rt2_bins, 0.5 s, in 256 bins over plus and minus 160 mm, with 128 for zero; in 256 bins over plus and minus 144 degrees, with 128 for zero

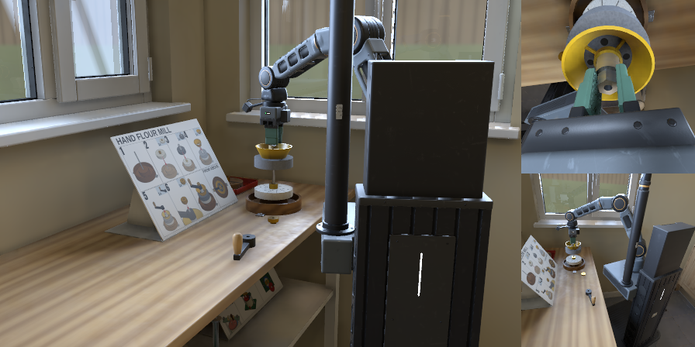R 382 352 995, 0 0 -100, 96 -29 0, 22. Base. Camera -1286 193 1274, 97 12 -22, 12 -99 0

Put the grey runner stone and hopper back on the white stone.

0 128 128 121 128 128 128 232 128 128 128
